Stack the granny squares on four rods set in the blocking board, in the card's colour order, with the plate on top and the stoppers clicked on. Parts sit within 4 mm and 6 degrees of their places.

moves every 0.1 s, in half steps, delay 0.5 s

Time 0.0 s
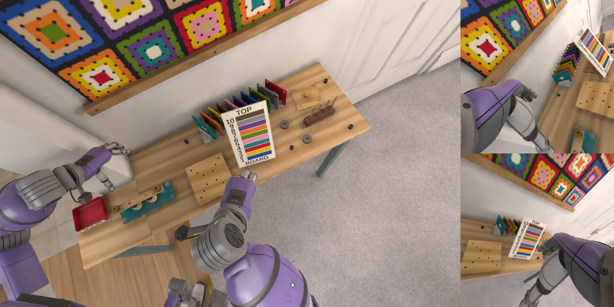C568 R480651276500600500522500598096t515488623i521606624m504606625r487607622e520639203 L387660301500600500478500402096t515512623i521394624m504394625r487393622e319647254

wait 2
R500502500500502504500
R500506502501506512500
R500508504503510518500
R500510504504512526500
R502512504505516534500e517530485
R504514506505522540500e517538487
R506514505506528548500e520542478
R510512503504532554500e522542470
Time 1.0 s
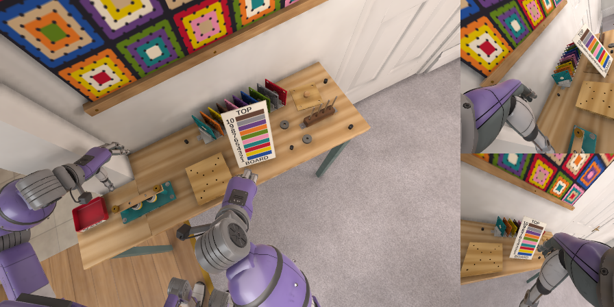C568 R480652276493600501526501597096t515488623i521606624m504606625r487607622e521641202 L387660301500600500478500402096t515512623i521394624m504394625r487393622e319647254

R516508503505536560500e523544462
R522504500503540564500e522544456
R530500500502544568500e522542450
R538496497500548572500e519540442 Le502502502
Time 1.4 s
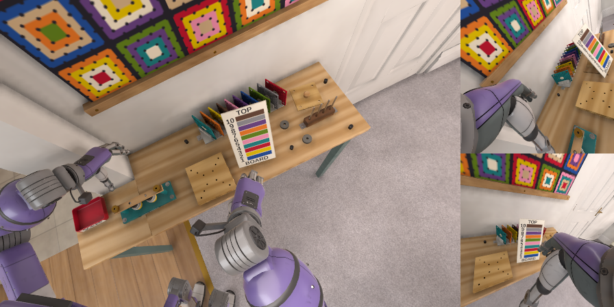C568 R480654277465593508539506592096t515488623i521606624m504606625r487607622e525648199 L387660301500600500478500402096t515512623i521394624m504394625r487393622e319647254

R548490492500552574500e515538437
R555484487498554578500e514528425
R557482483499554580500e508518425
R557474481497554585500e504510423
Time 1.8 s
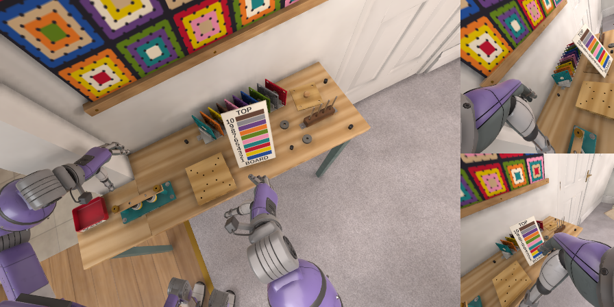C568 R483654278432568526557527578096t515488623i521606624m504606625r487607622e529657190 L387660301500600500478500402096t515512623i521394624m504394625r487393622e319647254

R549470480495550587500e502502430 Le500500502
R534464479493542591500e499490434
R519462482492536595500e495484444
R503460486490528601500
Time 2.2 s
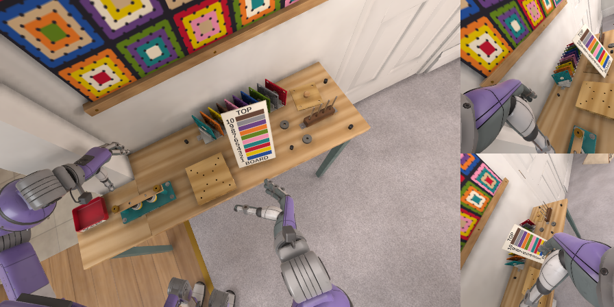C568 R493649277421525555557561554096t515488623i521606624m504606625r487607622e532663175 L387660301500600500478500402096t515512623i521394624m504394625r487393622e319647254

R487462491487520605500
R478464496483512610500e497490484
R474468500481508612500e498494494
R474472502477506614500e498500500
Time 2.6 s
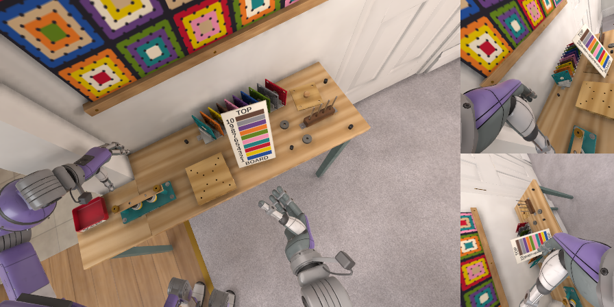C568 R502639273446476580512593536096t515488623i521606624m504606625r487607622e532662161 L387660301500600500478500402096t515512623i521394624m504394625r487393622e319647254

R476478504473502613500e500504506
R476482506469500609500e501508512
R477488510467498607500
R475494512466498603500
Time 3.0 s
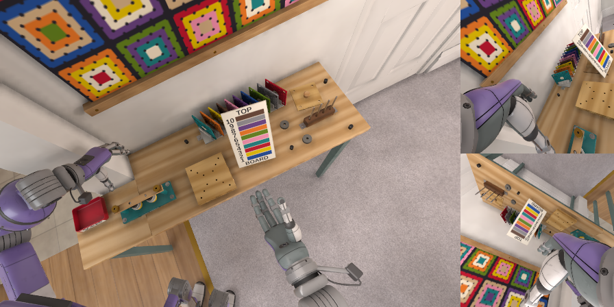C568 R499631273478457588451582528096t515488623i521606624m504606625r487607622e531660157 L387660301500600500478500402096t515512623i521394624m504394625r487393622e319647254

R477500514466498601500
R475504514466498601500
R477508514466498597500
R477512516466496593500
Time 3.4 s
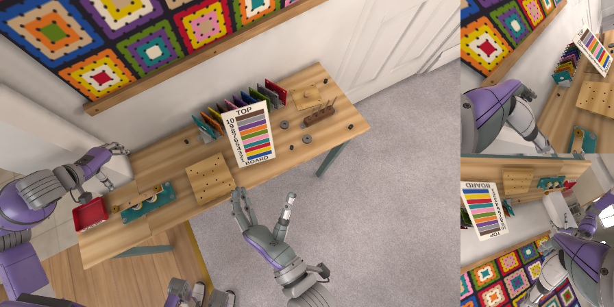C568 R495628275512477597403516516096t515488623i521606624m504606625r487607622e532661159 L387660301500600500478500402096t515512623i521394624m504394625r487393622e319647254

R475516516466496593500
R477518516465498591500e492596575
R481518516467500585500
R495526514467504585500
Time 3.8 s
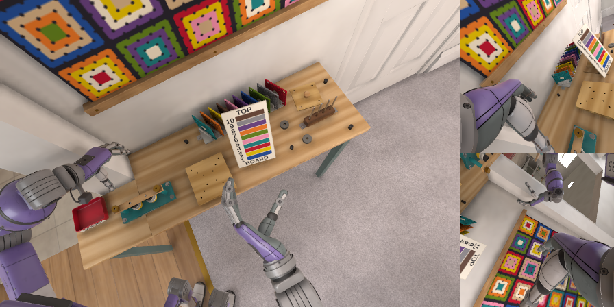C568 R492630277516506598409462517096t515488623i521606624m504606625r487607622e532663163 L387660301500600500478500402096t515512623i521394624m504394625r487393622e319647254

R509532511469508581500
R509532507470508573500
R498528506475506560500e310610678
R491522507480502544500e344548627
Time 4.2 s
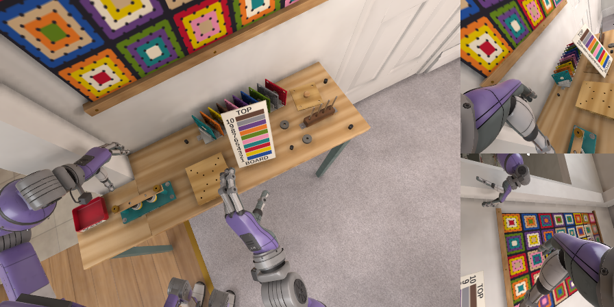C568 R484633281503532595437427526096t515488623i521606624m504606625r487607622e531675176 L387660301500600500478500402096t515512623i521394624m504394625r487393622e319647254

R489512507486502527500
R494502502493502513500
R498498500497502506500
Re491498509
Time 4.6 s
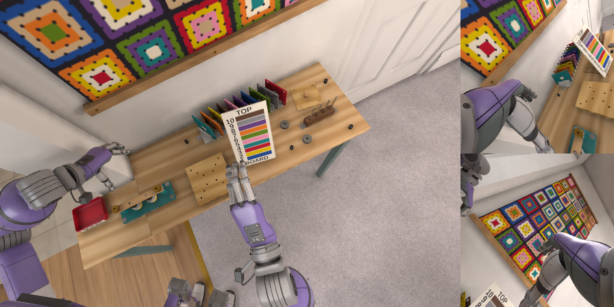C568 R484639282488546588477413543096t515488623i521606624m504606625r487607622e501709212 L387660301500600500478500402096t515512623i521394624m504394625r487393622e319647254

Re500500502
Re504500500
Re502502500
Re500502500
